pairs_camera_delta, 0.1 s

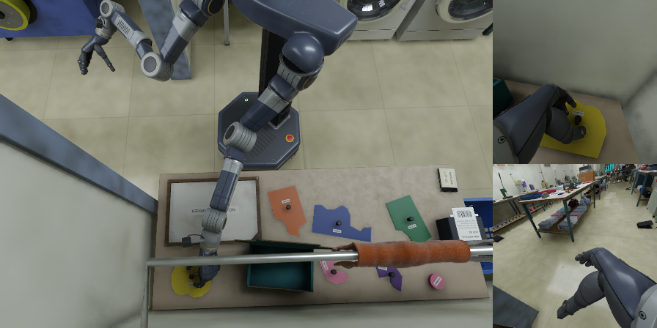R -608 -385 1217, 8 89 45, -99 11 -3, 96, tips 15 -12 123, 21 106 124, 4 106 125, -13 107 122, -28 104 102. L -185 384 1018, -61 53 60, -45 -84 28, 27, tips 15 -17 125, 15 -76 125, 6 -43 75, -10 -40 66, -21 -39 59. Base. Camera 1133, 0 -31 -95

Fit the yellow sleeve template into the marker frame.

R: position x=+0 y=-1 z=+0 | L: position x=+1 y=-1 z=+0 thumb thumb_x=+0 thumb_y=+0 thumb_z=-1 index index_x=-1 index_y=+0 index_z=+0 middle middle_x=+0 middle_y=+0 middle_z=+0 ring ring_x=+0 ring_y=+0 ring_z=-1 little little_x=+0 little_y=+0 little_z=+0 | base forward=+0 left=+0 turn_left=+0.0
